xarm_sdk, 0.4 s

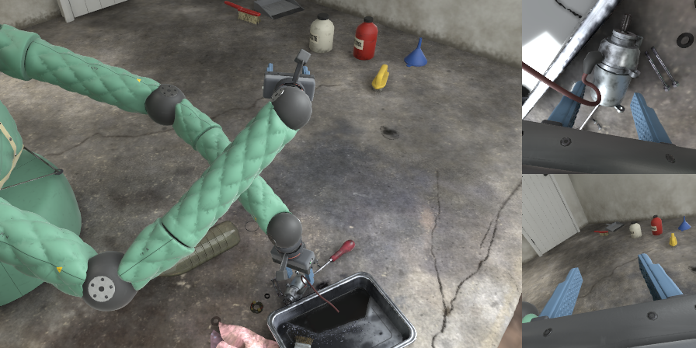R 924 46 570, 3 99 -13, 99 -4 -9, 72. L 955 -180 48, 22 1 -98, -82 54 -18, 58. Camera 865 -909 1093, -1 75 -67, 100 -1 -2
right.set_servo_cartesian([923.9, 45.6, 570.3, -143.8, -80.8, 51.8])
right.set_gripper_position(557)
left.set_servo_cartesian([955.3, -180.0, 48.0, -169.7, 7.1, -121.8])
left.set_gripper_position(451)

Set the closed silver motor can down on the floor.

right.set_servo_cartesian([923.7, 45.4, 570.6, -144.1, -80.8, 52.0])
left.set_servo_cartesian([935.5, -142.6, 108.5, -169.8, 7.0, -121.8])
